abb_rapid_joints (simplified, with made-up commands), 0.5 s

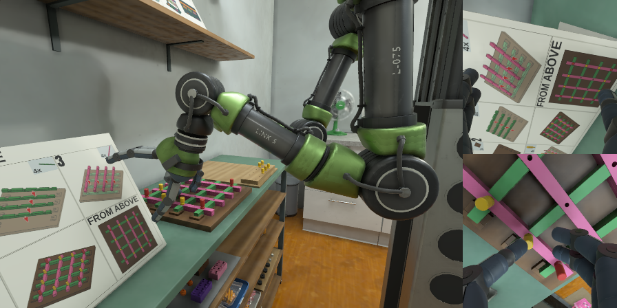R joints -31 15 94 14 -75 159, 515 73 80, -5 -4 -100, -60 -80 6, 26, tips 0 -22 145, 12 21 146, -12 21 147. L joints 12 -15 135 0 -104 0, 471 303 166, 81 17 -56, -55 -12 -83, 126, tips 0 75 145, 12 -74 147, -12 -74 147. Torso joints 663. Base. Camera 100 659 336, 40 -89 -21, -91 -41 0
T_ROB_R: MoveAbsJ [-31.3,15.1,93.9,14.1,-75.2,158.8], v10, fine, tool0;
T_ROB_R: g_MoveTo 26.5;
T_ROB_R: Set_thumb [0.0,-22.3,145.3];
T_ROB_R: Set_index [11.5,21.4,146.3];
T_ROB_R: Set_middle [-11.5,21.2,146.6];
T_ROB_L: MoveAbsJ [11.7,-15.3,135.3,0.0,-104.2,0.1], v10, fine, tool0;
T_ROB_L: g_MoveTo 126.1;
T_ROB_L: Set_thumb [0.0,75.2,145.4];
T_ROB_L: Set_index [11.5,-74.1,146.5];
T_ROB_L: Set_middle [-11.5,-74.1,146.5];
Set_torso [662.5];
Set_base [0.0,0.0,0.0];

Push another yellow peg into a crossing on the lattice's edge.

T_ROB_R: MoveAbsJ [-17.0,1.7,111.9,20.1,-81.9,149.7], v300, fine, tool0;
T_ROB_R: Set_thumb [0.0,-22.0,144.9];
T_ROB_R: Set_index [11.5,21.5,146.3];
T_ROB_R: Set_middle [-11.5,21.1,146.2];
Set_base [-0.1,-0.2,0.0];
